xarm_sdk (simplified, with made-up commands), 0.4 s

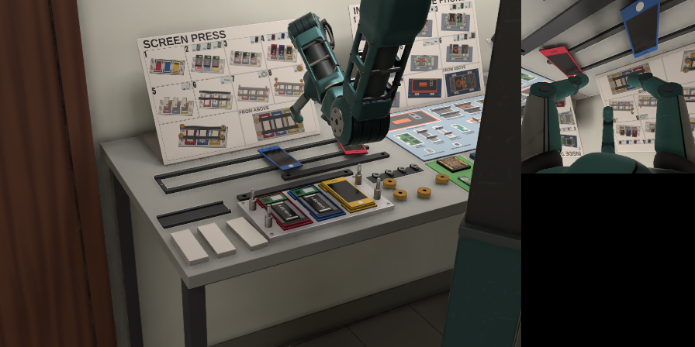R 354 -355 984, 35 -46 -82, 93 4 37, 67, tips 0 -42 152, 36 21 152, -36 21 152. Base. Camera -187 1028 1596, 39 -79 -46, -90 -44 1
arm.set_servo_cartesian([353.6, -355.2, 983.9, 155.4, 26.0, 81.4])
arm.set_gripper_position(384)
arm.move_thumb(0.0, -42.2, 152.3)
arm.move_index(35.8, 20.7, 152.0)
arm.move_middle(-35.9, 20.7, 152.1)
base.move(0.0, 0.0, 0.0)

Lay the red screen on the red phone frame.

arm.set_servo_cartesian([351.6, -355.6, 984.5, 155.3, 26.0, 81.3])
arm.set_gripper_position(385)
arm.move_thumb(0.0, -42.4, 152.3)
arm.move_index(35.5, 20.9, 152.0)
arm.move_middle(-36.0, 21.1, 152.1)
base.move(49.5, -2.1, -5.1)
